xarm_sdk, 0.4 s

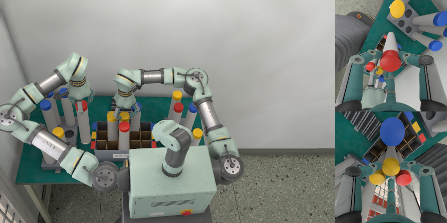R 434 136 1064, 0 0 -100, -97 -24 0, 49, tips 0 -33 146, 28 16 147, -28 16 146. L 400 318 1174, 0 1 -100, 47 89 1, 41, tips 0 27 146, 25 -15 146, -25 -15 146. Base. Camera -426 190 2264, 57 -17 -80, -12 -99 12
right.set_servo_cartesian([433.7, 135.6, 1064.1, -179.8, -0.2, -76.0])
right.set_gripper_position(294)
right.move_thumb(0.0, -33.0, 146.2)
right.move_index(28.2, 16.2, 146.6)
right.move_middle(-28.1, 15.9, 146.2)
left.set_servo_cartesian([399.6, 318.0, 1173.9, 179.3, -0.1, 152.3])
left.set_gripper_position(244)
left.move_thumb(0.0, 27.0, 145.8)
left.move_index(25.4, -14.7, 146.0)
left.move_middle(-25.0, -14.6, 146.1)
base.move(0.0, 0.0, 0.0)

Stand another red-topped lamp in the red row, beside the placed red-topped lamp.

right.set_servo_cartesian([470.9, 55.2, 1081.7, -179.9, 0.1, -91.2])
right.set_gripper_position(342)
right.move_thumb(0.0, -36.0, 146.2)
right.move_index(31.1, 18.1, 146.6)
right.move_middle(-31.0, 17.9, 146.2)
left.set_servo_cartesian([381.6, 208.2, 1167.9, 180.1, 0.0, 166.6])
left.set_gripper_position(155)
left.move_thumb(0.0, 7.3, 136.7)
left.move_index(-1.0, 0.1, 131.5)
left.move_middle(1.5, 1.1, 131.7)
base.move(0.0, 0.1, 0.0)
